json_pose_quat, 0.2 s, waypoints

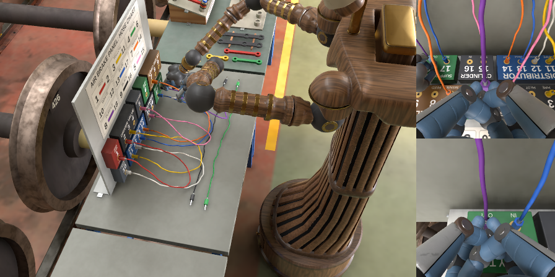R 880 -291 71, 57 0 -82, 58 71 40, 0, tips 0 26 132, -29 1 100, 6 10 175, -9 -6 178. L 721 -70 230, 57 0 -82, -58 71 -41, 0, tips 0 -28 135, -29 -2 100, 4 -16 175, -15 4 174. Base. Camera 221 1337 1705, 17 -62 -77, -98 -22 -4
{"right": {"position": [0.880, -0.291, 0.071], "rotation": [0.274, 0.364, 0.883, 0.113], "gripper": 0.000, "thumb": [0.000, 0.026, 0.132], "index": [-0.029, 0.001, 0.100], "middle": [0.006, 0.010, 0.175], "ring": [-0.009, -0.006, 0.178]}, "left": {"position": [0.721, -0.070, 0.230], "rotation": [0.278, -0.366, 0.881, -0.115], "gripper": 0.000, "thumb": [0.000, -0.028, 0.135], "index": [-0.029, -0.002, 0.100], "middle": [0.004, -0.016, 0.175], "ring": [-0.015, 0.004, 0.174]}, "base": [0.000, 0.000, 0.000]}

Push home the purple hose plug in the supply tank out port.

{"right": {"position": [0.887, -0.293, 0.070], "rotation": [0.278, 0.363, 0.882, 0.115], "thumb": [0.000, 0.035, 0.121], "index": [-0.025, 0.000, 0.114], "middle": [-0.001, 0.001, 0.170], "ring": [-0.011, 0.004, 0.179]}, "left": {"thumb": [0.000, -0.034, 0.121], "index": [-0.025, 0.000, 0.113], "middle": [-0.004, -0.004, 0.167], "ring": [-0.003, -0.003, 0.166]}}
